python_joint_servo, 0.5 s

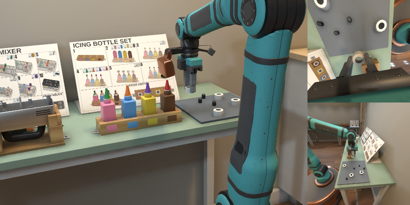R joints 28 -14 119 0 74 -98, 454 -210 101, 0 0 -100, -94 34 0, 35. Camera -494 848 506, 70 -64 -31, -68 -73 -4
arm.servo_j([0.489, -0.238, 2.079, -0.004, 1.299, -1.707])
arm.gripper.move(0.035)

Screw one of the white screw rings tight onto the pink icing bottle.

arm.servo_j([0.142, -0.215, 1.912, 0.000, 1.445, -2.314])
arm.gripper.move(0.000)
